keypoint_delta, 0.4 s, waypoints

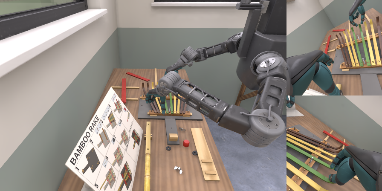R 191 559 1061, 0 100 0, -100 0 9, 17, tips 15 31 124, 23 62 125, 7 63 125, -10 40 66. L 72 529 730, 0 100 0, 47 0 -88, 96, tips 15 12 123, 21 -106 124, 4 -106 125, -13 -107 122. Base. Camera 650, 0 54 84, 100 0 0

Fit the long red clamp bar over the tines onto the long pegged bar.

R500490499505500500497500501t500500500i500499500m500500500r500500500 L500500500 B500500500
